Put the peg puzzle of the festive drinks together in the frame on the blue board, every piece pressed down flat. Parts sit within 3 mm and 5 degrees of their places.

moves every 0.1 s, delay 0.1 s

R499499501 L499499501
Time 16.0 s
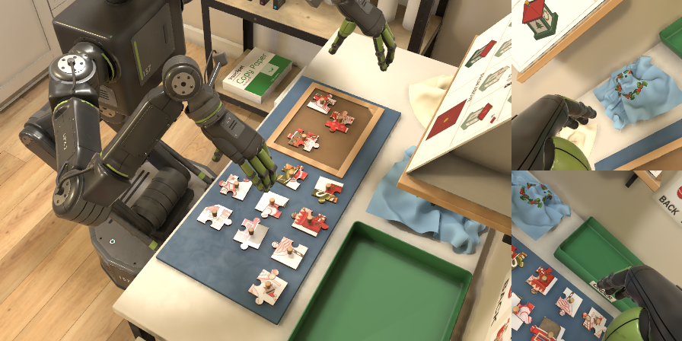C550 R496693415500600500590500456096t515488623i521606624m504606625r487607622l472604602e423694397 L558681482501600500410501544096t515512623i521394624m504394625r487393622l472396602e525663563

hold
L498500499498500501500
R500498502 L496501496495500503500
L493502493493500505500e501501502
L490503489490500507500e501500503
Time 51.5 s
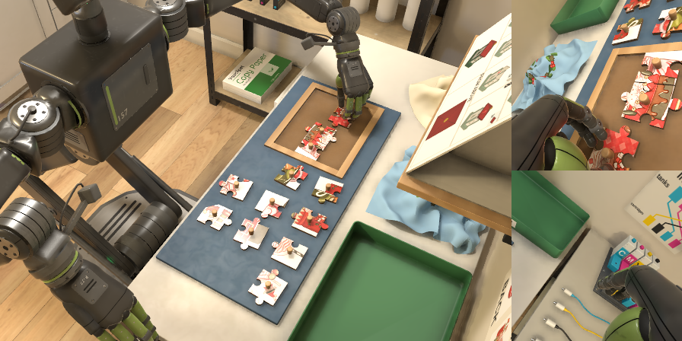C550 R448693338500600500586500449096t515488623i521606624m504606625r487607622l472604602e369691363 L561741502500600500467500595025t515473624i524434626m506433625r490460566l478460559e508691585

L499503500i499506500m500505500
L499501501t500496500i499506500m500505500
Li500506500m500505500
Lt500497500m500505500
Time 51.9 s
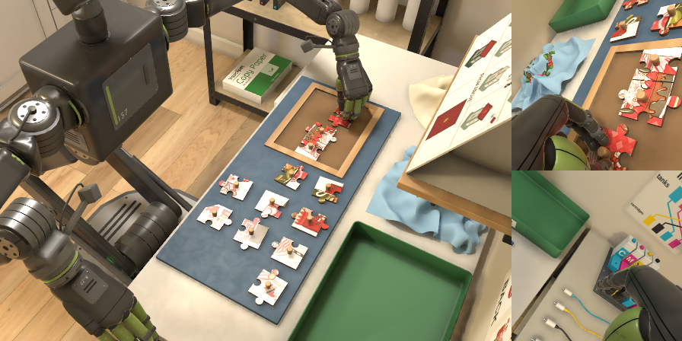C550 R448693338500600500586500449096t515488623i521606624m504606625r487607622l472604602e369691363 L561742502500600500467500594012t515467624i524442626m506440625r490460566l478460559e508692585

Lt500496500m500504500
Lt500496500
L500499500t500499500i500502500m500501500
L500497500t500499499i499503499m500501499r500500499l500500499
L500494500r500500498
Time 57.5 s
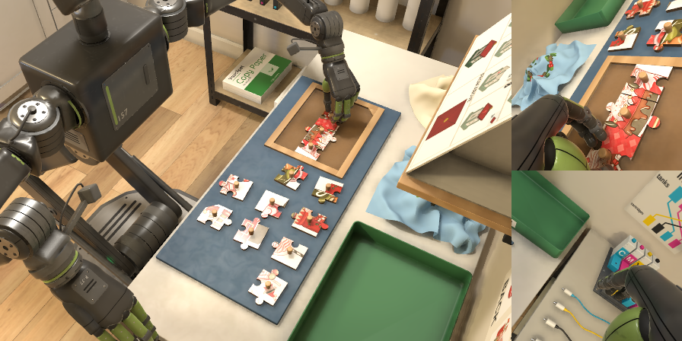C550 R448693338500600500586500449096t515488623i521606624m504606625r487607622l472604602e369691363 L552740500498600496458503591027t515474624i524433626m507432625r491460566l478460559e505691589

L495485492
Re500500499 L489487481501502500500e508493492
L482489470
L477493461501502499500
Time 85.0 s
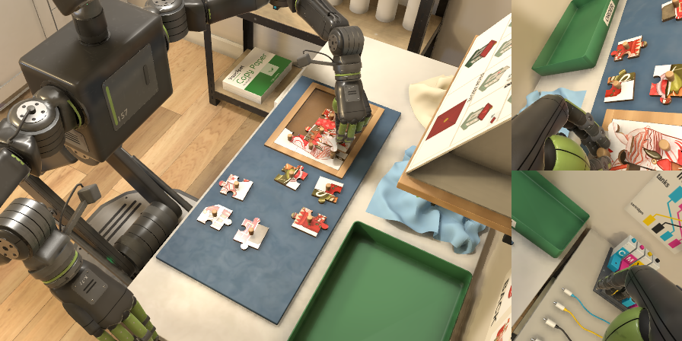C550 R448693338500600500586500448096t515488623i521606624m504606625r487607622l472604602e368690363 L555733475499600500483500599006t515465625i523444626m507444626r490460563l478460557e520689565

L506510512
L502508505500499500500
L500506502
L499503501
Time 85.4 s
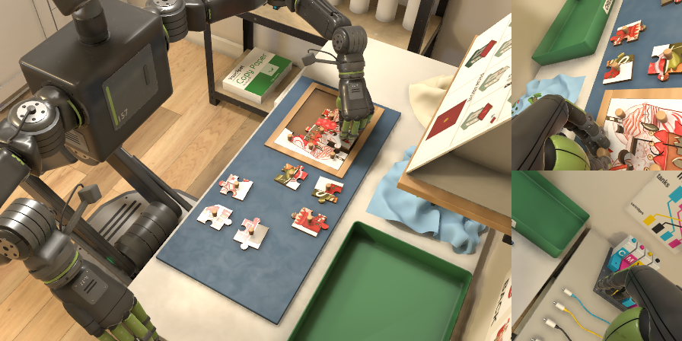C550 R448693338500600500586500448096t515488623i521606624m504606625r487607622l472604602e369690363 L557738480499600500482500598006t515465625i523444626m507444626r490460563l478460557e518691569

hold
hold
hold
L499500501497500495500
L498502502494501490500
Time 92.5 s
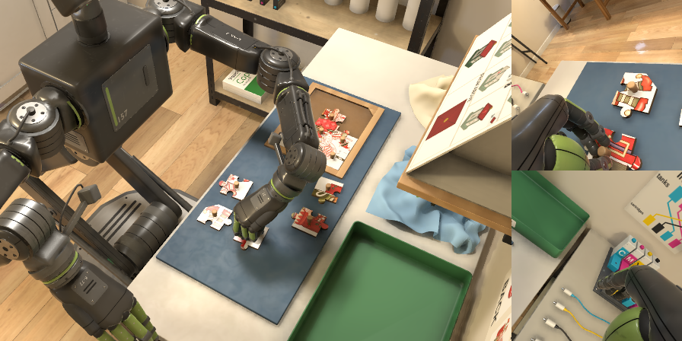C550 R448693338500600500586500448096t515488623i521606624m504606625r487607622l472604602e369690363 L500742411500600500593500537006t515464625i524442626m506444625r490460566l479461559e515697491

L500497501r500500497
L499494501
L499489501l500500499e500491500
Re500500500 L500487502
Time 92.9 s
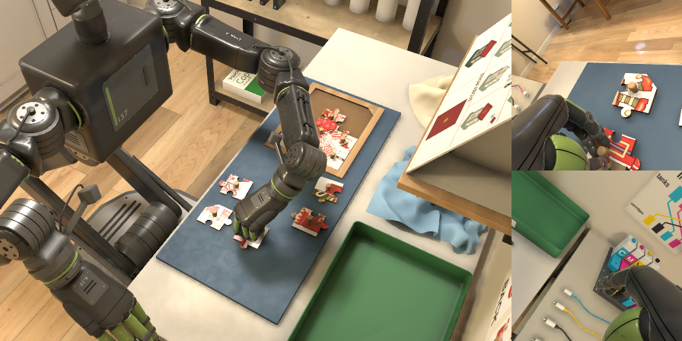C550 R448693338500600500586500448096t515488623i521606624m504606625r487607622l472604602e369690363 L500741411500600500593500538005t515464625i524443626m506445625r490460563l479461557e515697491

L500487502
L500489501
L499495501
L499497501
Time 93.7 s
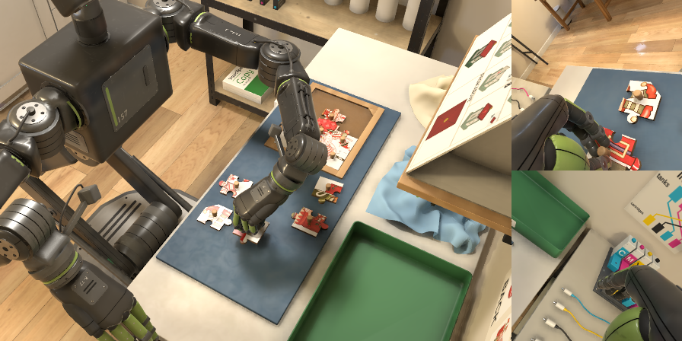C550 R448693338500600500586500448096t515488623i521606624m504606625r487607622l472604602e369690363 L500735411500600500592500538005t515464625i524443626m506445625r490460563l478460557e516692491

L503491509500489500500
L505491514500485500500
L506492518499482500500
L506494520499481500500
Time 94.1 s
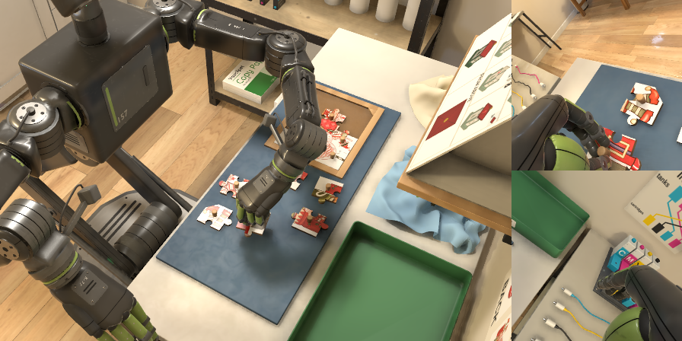C550 R448693338500600500586500449096t515488623i521606624m504606625r487607622l472604602e369690363 L502732416500600500582500557005t515464625i524443626m506445625r490460563l478460557e521691502

L507496521500481501500
L507497521500481501500t502496499
L507499521500481500500
L507499521500481500500
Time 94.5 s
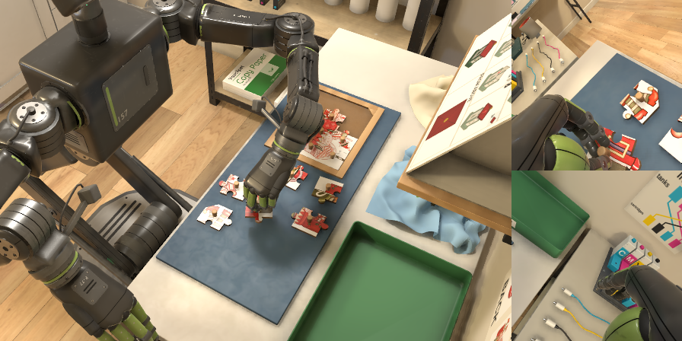C550 R448693338500600500586500449096t515488623i521606624m504606625r487607622l472604602e369690363 L505731425500600500563500578005t515464625i524442626m506445625r490460563l478460557e526689517

L507498520500481501500
L507499520500482501500e502488527
L507500521500482500500e501488527
L506498521500481500500
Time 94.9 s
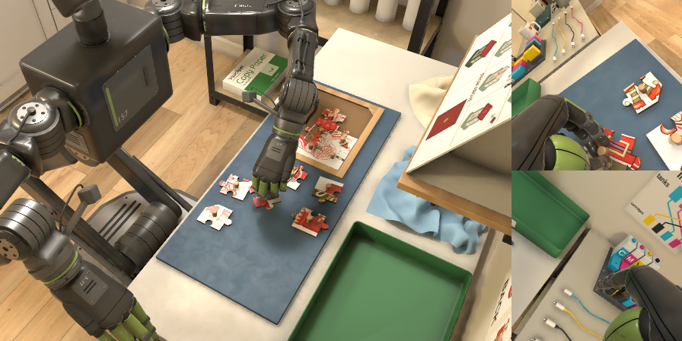C550 R448693338500600500586500449096t515488623i521606624m504606625r487607622l472604602e369691363 L508732433499600500538500592005t515464625i524442626m506445625r490460563l478460557e527686530

L507498520500481500500
L507500520501481500500
L507499520501481500500
L507498520500481500500
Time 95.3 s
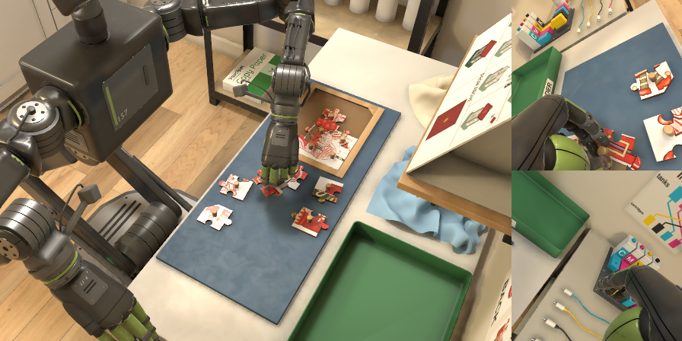C550 R448693338500600500586500448096t515488623i521606624m504606625r487607622l472604602e369690363 L511731442500600500510500599005t516464625i524442626m506445625r490460563l478460557e526682541

L507499521500481500500
L507499521500481500500
L506499521500481500500
L507499520500481500500
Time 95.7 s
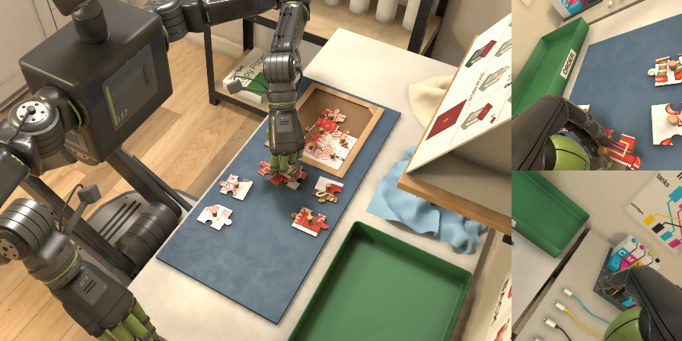C550 R448693338500600500586500448096t515488623i521606624m504606625r487607622l472604602e369690363 L515731450500600499481501598005t516464625i524442626m506445625r490460563l478460557e525681550

L507499520500481500500e495494515
L507499521500481500500
L506499521500481500500
L507499521500481500500t500496499
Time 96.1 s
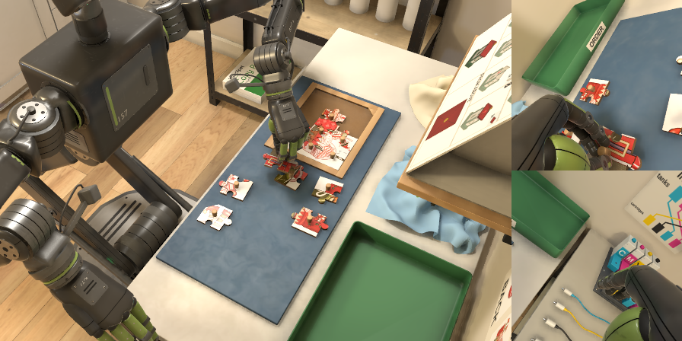C550 R448693338500600500586500449096t515488623i521606624m504606625r487607622l472604602e369691363 L518731459500600499454501589005t516464625i524442626m506445625r490460563l478460557e523679557

L507499520500481500500
L507499520501481500500
L507499520501481500500
L507499520500481500500
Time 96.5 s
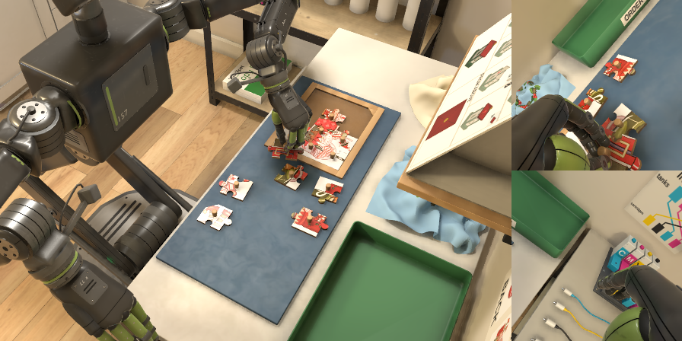C550 R448693338500600500586500449096t515488623i521606624m504606625r487607622l472604602e369690363 L521731467500600499430501572005t515464625i524442626m506445625r490460563l478460557e521680561

L506500521500481500500
L507500521500481500500
L507499520500481500500e497496505
L507499520501481500500
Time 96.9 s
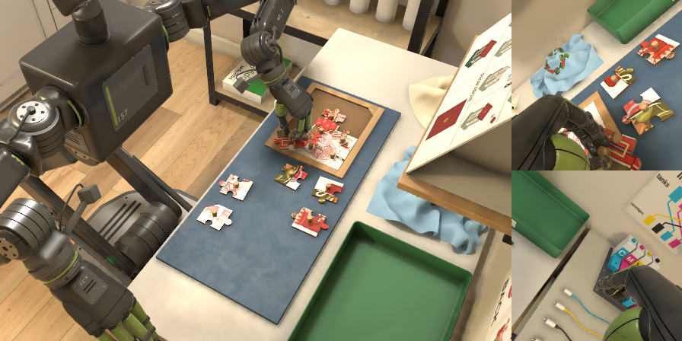C550 R448693338500600500586500449096t515488623i521606624m504606625r487607622l472604602e369691363 L524731476500600498413501549005t515464625i524442626m506445625r490460563l478460557e520680565

L507500520501481500500
L507500520500482500500
L506500521500482500500
L506499521500481500500
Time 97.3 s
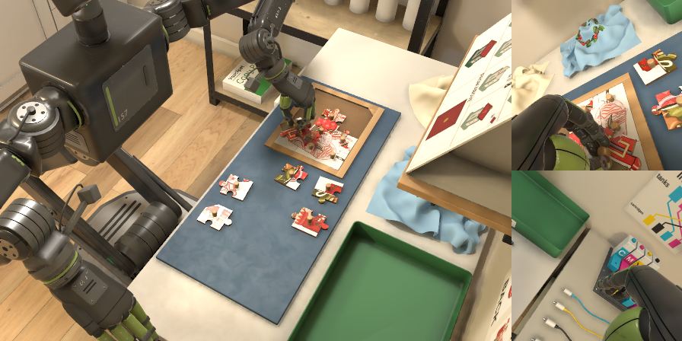C550 R448693338500600500586500449096t515488623i521606624m504606625r487607622l472604602e369691363 L528731484501600498403501522005t515464625i524442626m506445625r490460563l478460557e519680567

L507500520500481500500
L507502519501481500500
L506505518501481500500
L505508515500481500500e502500496
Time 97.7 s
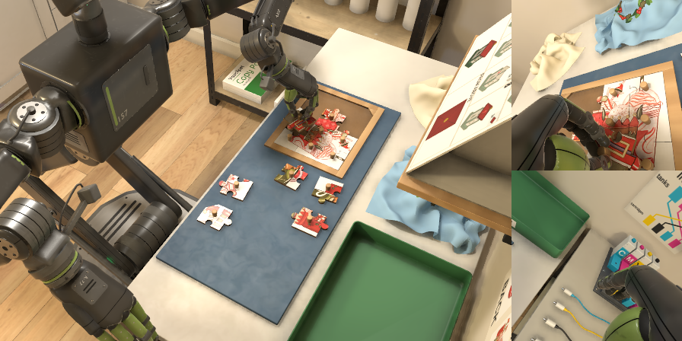C550 R448693338500600500586500449096t515488623i521606624m504606625r487607622l472604602e369691363 L531732492501600499400501493005t515464625i524442626m506445625r490460563l478460557e519681567

L504510510500482500500
L502511505501483500500
L500510503501487500500
L500506501500493500500
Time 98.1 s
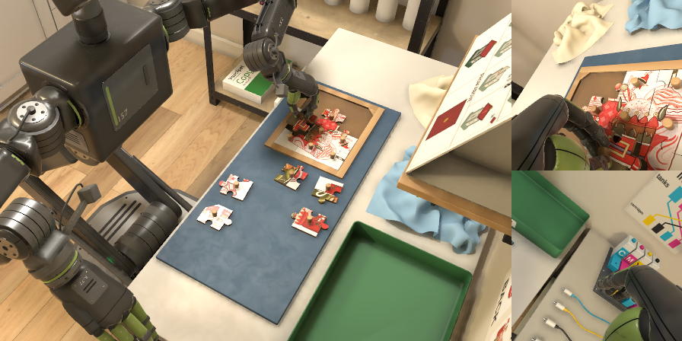C550 R448693338500600500586500448096t515488623i521606624m504606625r487607622l472604602e369691363 L532737495502600499405501469005t515464625i524442626m506445625r490460563l478460557e521681563

L500503501500497500500
hold
hold
hold
L500500500502501504500
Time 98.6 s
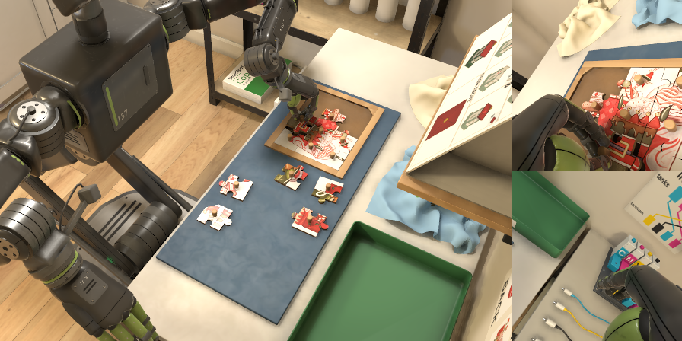C550 R448693338500600500586500448096t515488623i521606624m504606625r487607622l472604602e369691363 L532738495502600499406501467005t515464625i524442626m506445625r490460563l478460557e521682562

L501501500504502508500
L501502500503502507500
L500503501
L499503501
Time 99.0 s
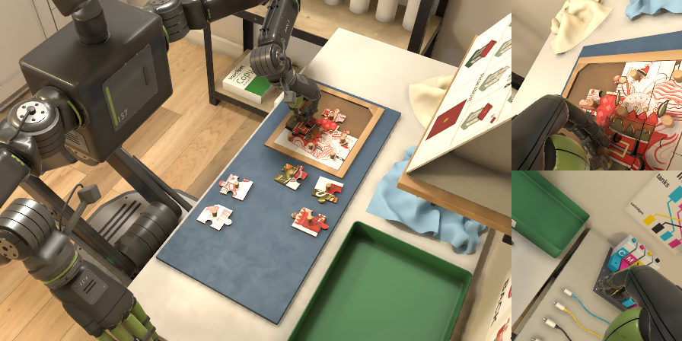C550 R448693338500600500586500448096t515488623i521606624m504606625r487607622l472604602e369691363 L532739495493600504405495469005t515464625i524442626m506445625r490460563l478460557e522682561

L499502501
L500501500
L501500500500500499500
L500500500499500498500
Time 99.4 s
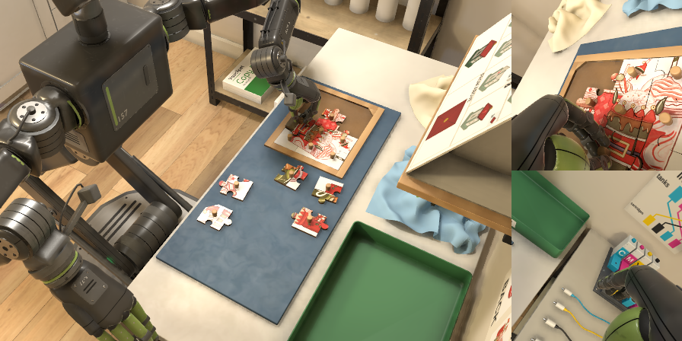C550 R448693338500600500586500448096t515488623i521606624m504606625r487607622l472604602e369691363 L532740495493600503405495469005t515464625i524442626m506445625r490460563l478460557e522682561

L498500501498500497500
L498501503498500496500
L498501503497500495500
L498501502497500496500
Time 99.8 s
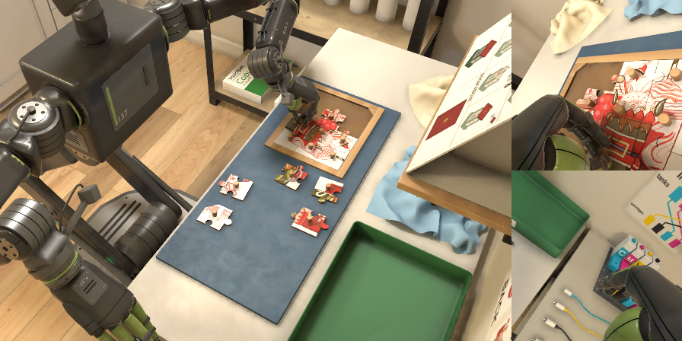C550 R448693338500600500586500449096t515488623i521606624m504606625r487607622l472604602e369691363 L532741495499600501405499469005t515464625i524442626m506445625r490460563l478460557e521683562

L499501501498500497500
L500501501
hold
hold
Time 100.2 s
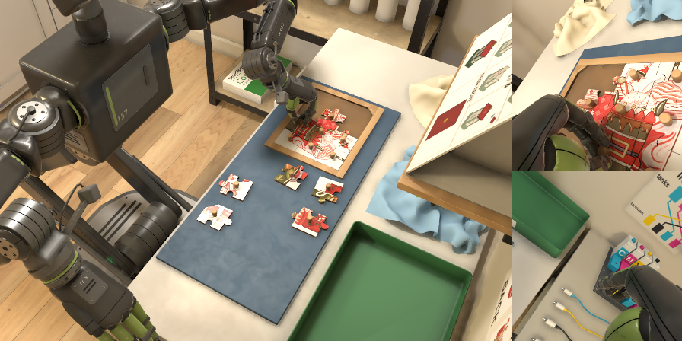C550 R448693338500600500586500449096t515488623i521606624m504606625r487607622l472604602e369691363 L531741495502600499405502469005t515464625i524442626m506445625r490460563l478460557e521684563

hold
L499501501499499499500
L499502501t500497499i500502499
L500500501t500499500i500501500
L500498501t500501500i500499500m500499500
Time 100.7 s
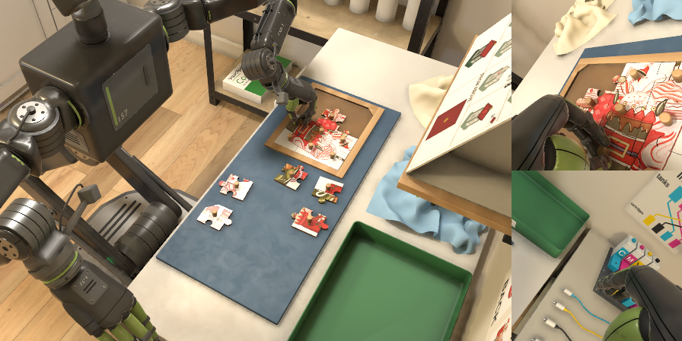C550 R448693338500600500586500449096t515488623i521606624m504606625r487607622l472604602e369691363 L531742495503600498405502468005t515463625i524442626m506445625r490460563l478460557e521684563

Lt500504500i500497500m500496500
Lt500505500i500495500m500494500
Lt500510500i500490500m500488500r500500502l500500501
Lt500508500i500493500m500491500l500500502
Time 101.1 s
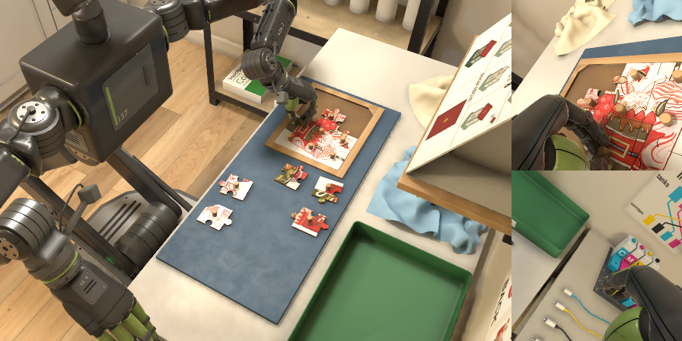C550 R448693338500600500586500449096t515488623i521606624m504606625r487607622l472604602e369691363 L531742495503600498405502468011t515467625i524440626m506442625r490460563l478460557e521684563

Lt500505500r500500502
Lr500500502
L500498501l501500501
L500493501
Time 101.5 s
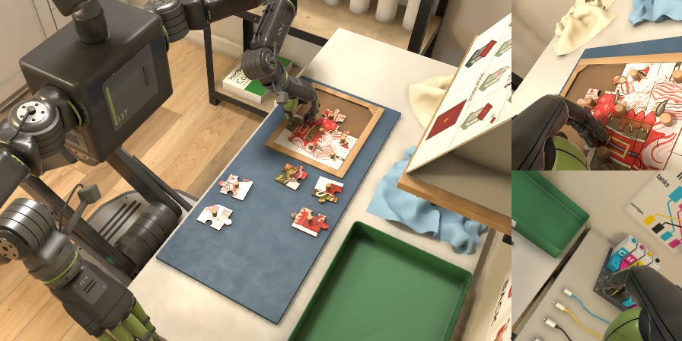C550 R448693338500600500586500449096t515488623i521606624m504606625r487607622l472604602e369691363 L531742495503600498405502468026t515474625i524433626m506433625r490460565l478461559e521684563

L500488500e499490499
L499485498500502500500e499489500
L499483495500505500500
L497486487500509501500
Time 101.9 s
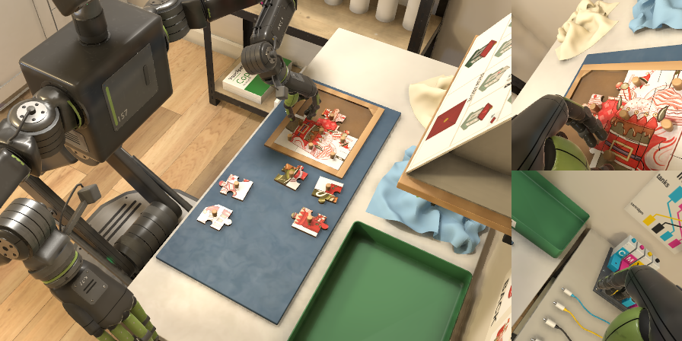C550 R448693338500600500586500448096t515488623i521606624m504606625r487607622l472604602e369691363 L531735494503600498404502471026t515474625i524433626m506433625r490460566l479461559e521680563

L496489479500513501500
L495493472501515500500
L495496468500516500500
L494499467500517501500
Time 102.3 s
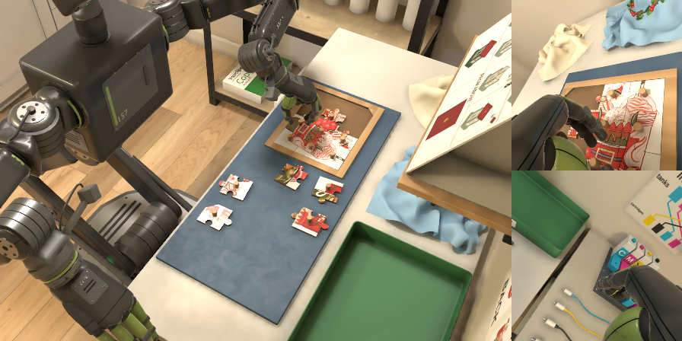C550 R448693338500600500586500448096t515488623i521606624m504606625r487607622l472604602e369691363 L529732482502600498400502493026t515474625i524433626m506433625r490460566l479461559e523678555

L494500467500517501500
L494500467500517500500e505497479
L494500467500516500500e504495478
L494502467500516500500
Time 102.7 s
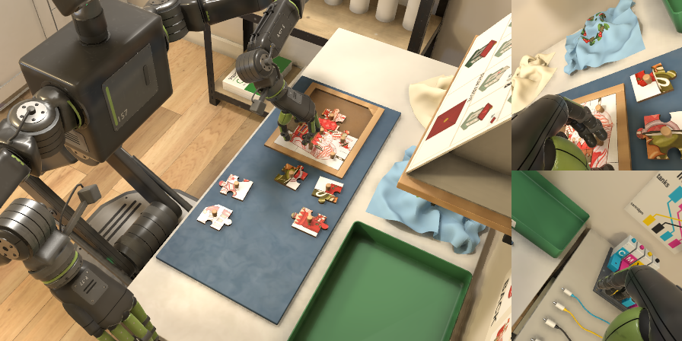C550 R448693338500600500586500449096t515488623i521606624m504606625r487607622l472604602e369690363 L526733467500600499402501518026t515474625i524433626m506433625r490460566l479461559e525677545

L494505468500516500500
L494506471500516500500
L495506476500515500500
L497505485499511500500
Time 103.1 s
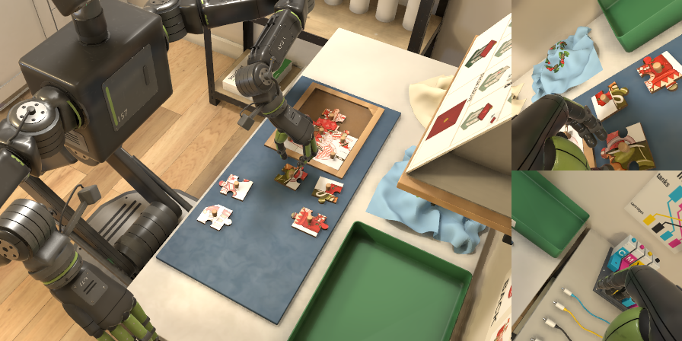C550 R448693338500600500586500448096t515488623i521606624m504606625r487607622l472604602e369690363 L524735454500600501409500541026t515474625i524433626m506433625r490460566l479461559e526679537

L498504493499506500500
hold
hold
L500499501
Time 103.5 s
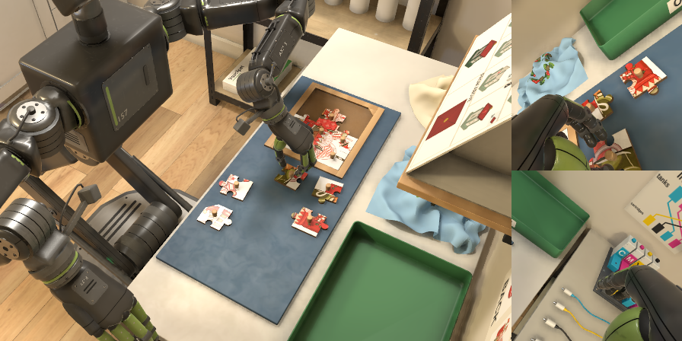C550 R448693338500600500586500449096t515488623i521606624m504606625r487607622l472604602e369690363 L523737452500600500411500546026t515474625i524433626m506433625r490460566l479461559e526680536

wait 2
L499502502500501500500
L499506502
L500508502
L500508502t500493500i500506500m500504501
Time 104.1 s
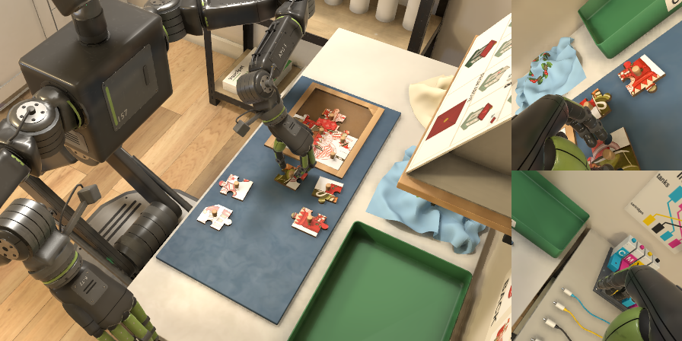C550 R448693338500600500586500448096t515488623i521606624m504606625r487607622l472604602e369690363 L523739452500600500411500546026t515474625i524433626m506433625r490460566l479461559e527681536

L500506501e500501498
L499504501i500506500m500505500e500498499
Lt500494500i500506500m500506500
Lt500494500i500506500m500506500
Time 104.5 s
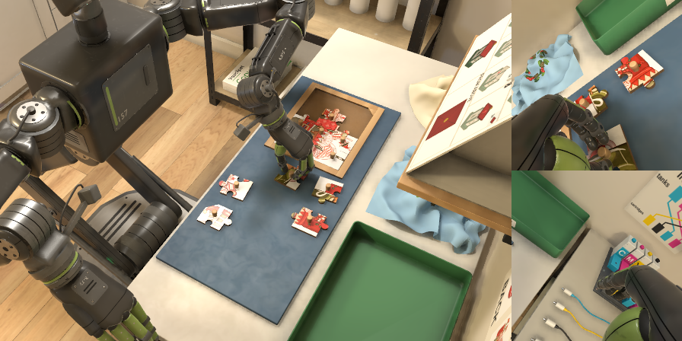C550 R448693338500600500586500448096t515488623i521606624m504606625r487607622l472604602e369690363 L523741452500600500411500546013t515467625i524440626m506438626r490460566l479461559e527681536

Lm500506500
Lt500496499i499503499m500502499
Li499503499m500501499r500500498l500500499
Li499502499l500500498
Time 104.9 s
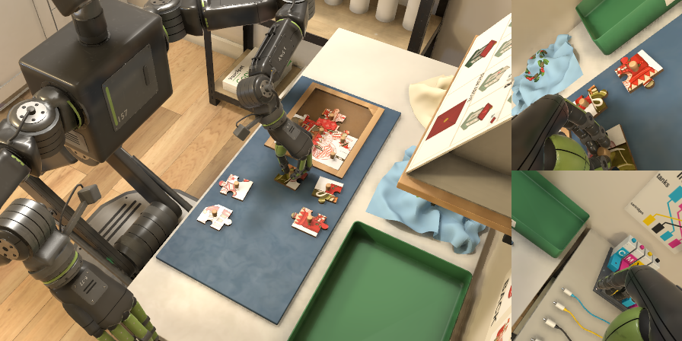C550 R448693338500600500586500448096t515488623i521606624m504606625r487607622l472604602e369690363 L523741452500600500411500546006t515463625i524443626m506442625r490460566l479461559e527681536

L500497501
L500494501t501497499r500500498
L500490501
L500487501r500499499l500500499
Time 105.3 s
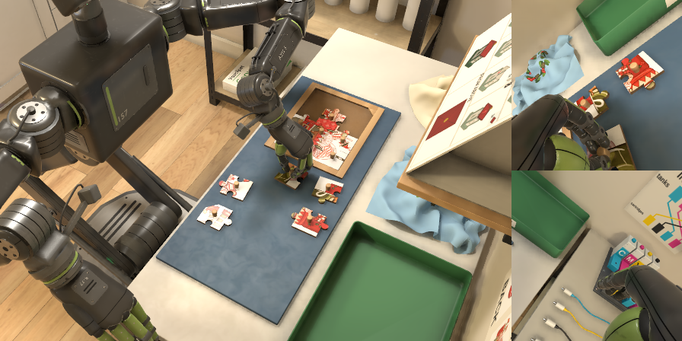C550 R448693338500600500586500449096t515488623i521606624m504606625r487607622l472604602e369690363 L523739452500600500411500546006t515463624i524443626m506442625r490460563l479461557e527680536

L500487501
L499490502
L500494501
L500497501
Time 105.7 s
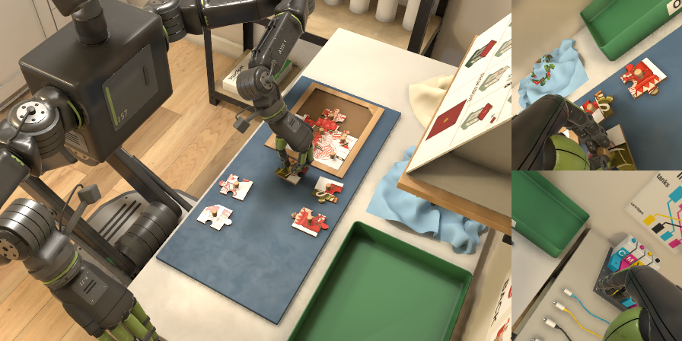C550 R448693338500600500586500449096t515488623i521606624m504606625r487607622l472604602e369690363 L523735452500600500411500546006t515463624i524443626m506442625r490459563l479461557e526678537

hold
hold
L500497503500502500500
L501494506500505500500
L503492513499510500500
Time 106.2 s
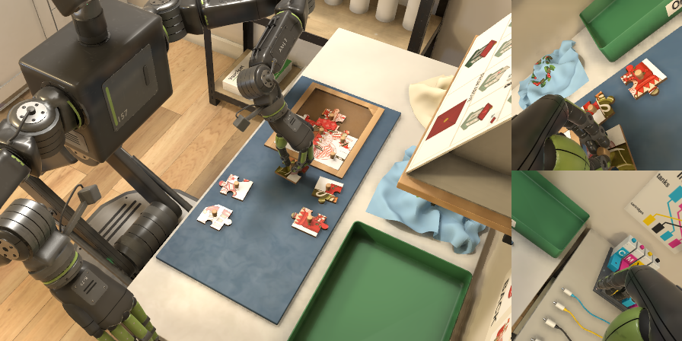C550 R448693338500600500586500448096t515488623i521606624m504606625r487607622l472604602e369690363 L523734453500600500413500549006t515463624i524443626m506442625r490459563l479461557e526678539

L505492521499515500500
L507493527499518500500
L507495529499519500500
L508496530499519500500
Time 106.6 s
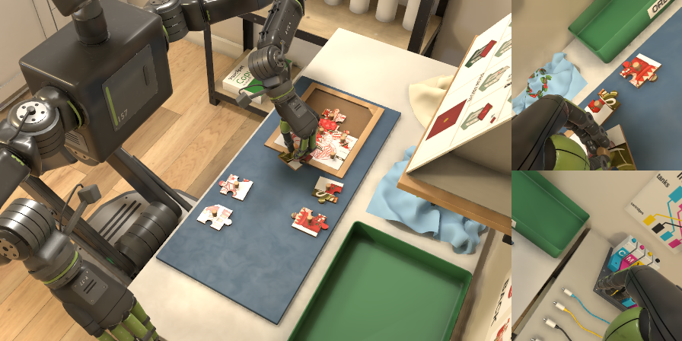C550 R448693338501600500586500449096t515488623i521606624m504606625r487607622l472604602e369690363 L526732463500600499428501570006t515463624i524443626m506442625r490459563l479461557e523680557

L508498530499519500500
L508499530499519500500e481506540
L508499531499520500500e479505537
L508499531500520500500
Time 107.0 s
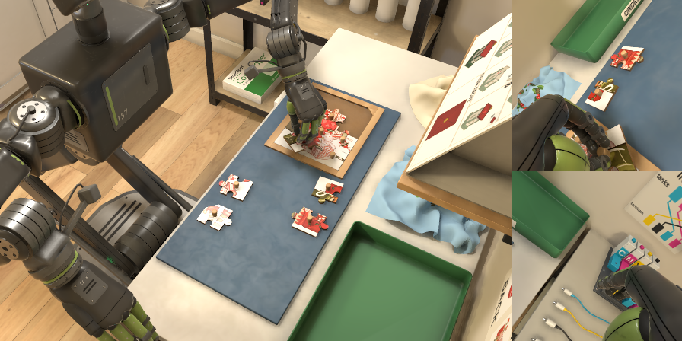C550 R448693338500600500586500448096t515488623i521606624m504606625r487607622l472604602e369691363 L530731476500600498451502587006t515463624i524443626m506442625r490459563l479461557e515683575

L508500530500519500500
L508499530500519500500
L508499530499519500500
L508499530499520501500
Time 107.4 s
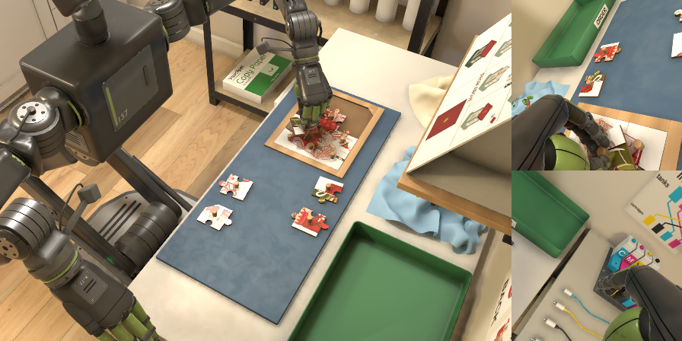C550 R448693338501600500586500449096t515488623i521606624m504606625r487607622l472604602e369691363 L534731489499600497478502597006t515463624i524443626m506442625r490459563l479461557e507687586

L508500530500520501500
L508501529500519500500
L508502529500519500500
L507505527500520500500
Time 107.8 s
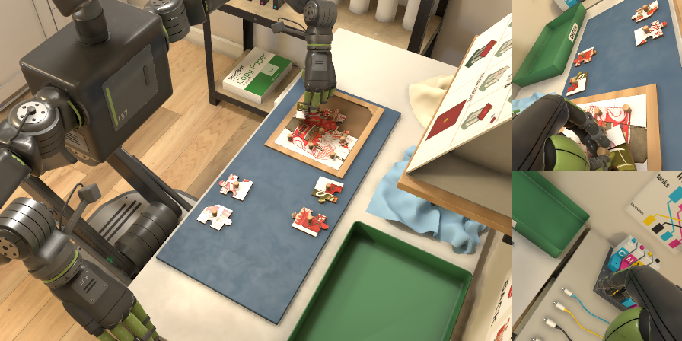C550 R448693338500600500586500449096t515488623i521606624m504606625r487607622l472604602e369691363 L537732500498600497503503600005t515463624i524443626m506442625r490459563l479461557e504689589

L506508522500520500500
L504511514500519500500
L502511507500517500500
L500509503501512500500e507497492
